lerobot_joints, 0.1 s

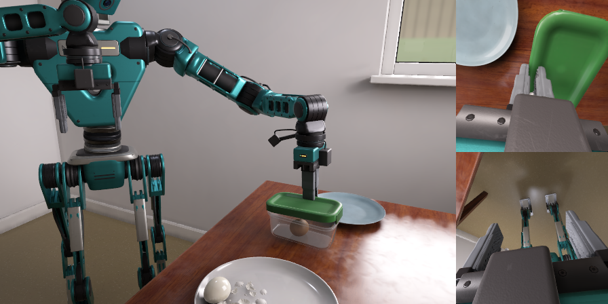R joints 93 13 -84 95 -86 96 -98, 410 10 283, 0 0 -100, 0 -100 0, 94. L joints 35 52 -23 70 53 -92 38, 480 497 95, 5 4 -100, 64 -76 0, 11. Torso joints 221. Camera 1154 78 428, -92 28 -28, 30 96 0
{"right_j1.pos": 93.2, "right_j2.pos": 13.3, "right_j3.pos": -84.0, "right_j4.pos": 95.0, "right_j5.pos": -86.3, "right_j6.pos": 96.5, "right_j7.pos": -97.9, "right_grip.pos": 100, "left_j1.pos": 34.9, "left_j2.pos": 51.7, "left_j3.pos": -23.0, "left_j4.pos": 70.0, "left_j5.pos": 52.6, "left_j6.pos": -91.8, "left_j7.pos": 37.6, "left_grip.pos": 12, "t1.pos": 220.5}

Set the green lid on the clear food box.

{"right_j1.pos": 93.2, "right_j2.pos": 13.3, "right_j3.pos": -84.0, "right_j4.pos": 95.1, "right_j5.pos": -86.3, "right_j6.pos": 96.5, "right_j7.pos": -97.9, "right_grip.pos": 100, "left_j1.pos": 36.1, "left_j2.pos": 51.2, "left_j3.pos": -23.4, "left_j4.pos": 68.1, "left_j5.pos": 52.1, "left_j6.pos": -91.6, "left_j7.pos": 36.6, "left_grip.pos": 8, "t1.pos": 220.6}
